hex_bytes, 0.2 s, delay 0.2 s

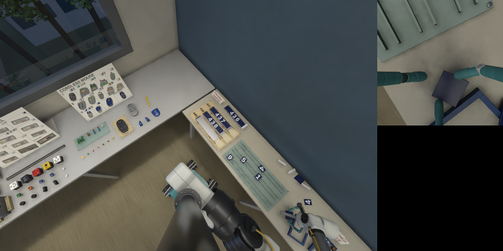R 633 1146 -181, -6 100 3, 94 6 -32, 52, tips 0 -31 180, 30 15 180, -30 15 180. Base. Camera 1145, -1 93 37, 100 1 0

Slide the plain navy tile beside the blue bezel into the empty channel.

8067F57FD800800800C89800800800800800800800800800800800800
